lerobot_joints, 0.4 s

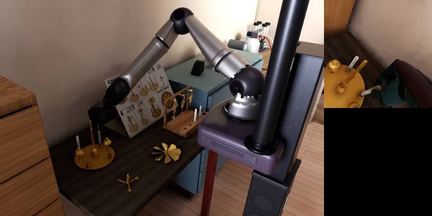R joints 11 64 45 96 64 -31 -88, 603 214 110, 1 2 -100, 97 26 2, 0, tips 15 35 124, 16 56 126, 6 45 63, -10 42 56, -22 41 51. Torso joints 765. Base. Camera -196 796 740, 53 -69 -49, -79 -62 2
{"j1.pos": 11.4, "j2.pos": 64.2, "j3.pos": 45.0, "j4.pos": 95.6, "j5.pos": 63.5, "j6.pos": -31.3, "j7.pos": -87.7, "grip.pos": 0, "thumb_x.pos": 15.0, "thumb_y.pos": 35.0, "thumb_z.pos": 124.5, "index_x.pos": 16.3, "index_y.pos": 55.7, "index_z.pos": 125.6, "middle_x.pos": 6.4, "middle_y.pos": 44.7, "middle_z.pos": 63.1, "ring_x.pos": -9.8, "ring_y.pos": 42.1, "ring_z.pos": 56.4, "little_x.pos": -21.9, "little_y.pos": 41.5, "little_z.pos": 50.9, "t1.pos": 764.7, "forward.pos": 0.0, "left.pos": 0.0, "turn_left.pos": 0.0}

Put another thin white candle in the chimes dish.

{"j1.pos": 11.2, "j2.pos": 66.0, "j3.pos": 44.5, "j4.pos": 95.0, "j5.pos": 60.8, "j6.pos": -31.4, "j7.pos": -86.0, "grip.pos": 0, "thumb_x.pos": 18.0, "thumb_y.pos": 47.0, "thumb_z.pos": 120.4, "index_x.pos": 18.0, "index_y.pos": 44.9, "index_z.pos": 121.7, "middle_x.pos": 6.3, "middle_y.pos": 44.1, "middle_z.pos": 63.6, "ring_x.pos": -9.9, "ring_y.pos": 43.1, "ring_z.pos": 55.4, "little_x.pos": -21.2, "little_y.pos": 40.6, "little_z.pos": 51.6, "t1.pos": 764.7, "forward.pos": -0.1, "left.pos": -0.1, "turn_left.pos": 0.0}
